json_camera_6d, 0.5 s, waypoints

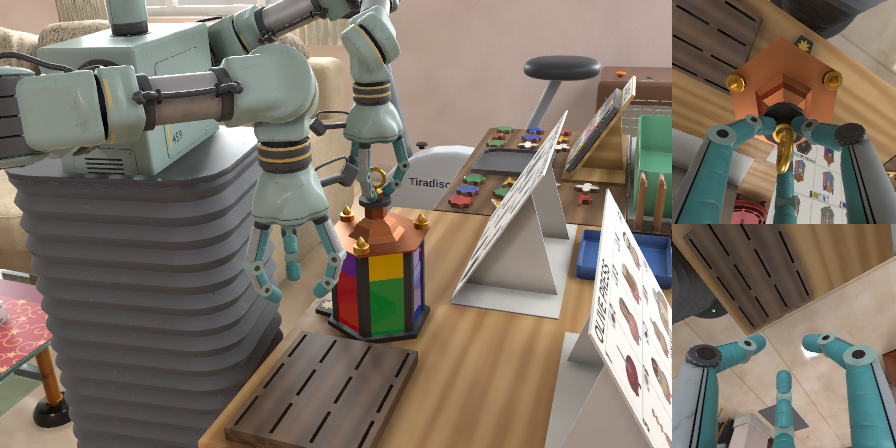R -49 71 831, 5 92 40, 15 39 -91, 44, tips 0 -30 147, 26 15 147, -26 15 147. L 65 -56 1140, 5 92 40, -60 -29 75, 19, tips 0 17 145, 14 -10 145, -16 -7 145. Base. Camera 1412, -6 -92 -40
{"right": {"position": [-0.049, 0.071, 0.831], "rotation": [0.987, -0.107, 0.116, 0.149, 0.386, -0.910], "gripper": 0.044, "thumb": [0.000, -0.030, 0.147], "index": [0.026, 0.015, 0.147], "middle": [-0.026, 0.015, 0.147]}, "left": {"position": [0.065, -0.056, 1.140], "rotation": [-0.800, 0.278, -0.532, -0.598, -0.292, 0.746], "gripper": 0.019, "thumb": [0.000, 0.017, 0.145], "index": [0.014, -0.010, 0.145], "middle": [-0.016, -0.007, 0.145]}, "base": [0.000, 0.000, 0.000]}

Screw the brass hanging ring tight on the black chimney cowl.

{"right": {"position": [-0.049, 0.071, 0.831], "rotation": [0.987, -0.107, 0.116, 0.149, 0.386, -0.910], "gripper": 0.045, "thumb": [0.000, -0.029, 0.147], "index": [0.026, 0.015, 0.147], "middle": [-0.026, 0.015, 0.147]}, "left": {"position": [0.065, -0.057, 1.140], "rotation": [-0.836, 0.260, -0.484, -0.547, -0.309, 0.778], "gripper": 0.004, "thumb": [0.000, 0.015, 0.144], "index": [0.010, -0.006, 0.143], "middle": [-0.011, -0.006, 0.143]}, "base": [0.000, 0.000, 0.000]}
